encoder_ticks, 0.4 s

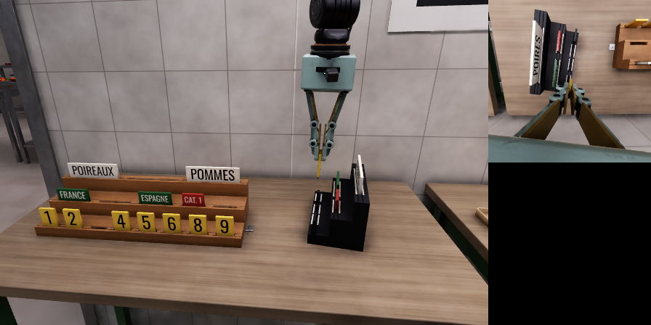R joints -5 29 120 2 31 28, 658 56 164, -1 2 -100, 43 90 1, 5. Torso joints 155. Base. Camera -74 387 455, 91 -16 -38, -18 -98 -2
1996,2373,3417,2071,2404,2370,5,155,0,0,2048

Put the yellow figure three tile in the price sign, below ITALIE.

1995,2407,3432,2051,2354,2396,0,155,0,0,2048
